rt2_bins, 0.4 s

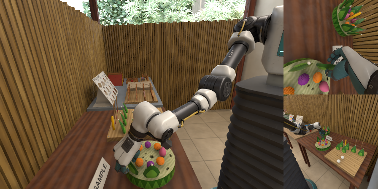R 628 -232 70, -20 -38 -90, 95 16 -28, 27, tips 15 26 125, 24 67 125, 6 67 125, -10 40 66, -21 39 59. Base. Camera 788 150 493, -48 -81 -33, -85 52 -4

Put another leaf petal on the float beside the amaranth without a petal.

0 136 130 154 128 128 127 184 128 128 128 128 128 128 128 128 128 128 128 128 128 128 128 128 128 128
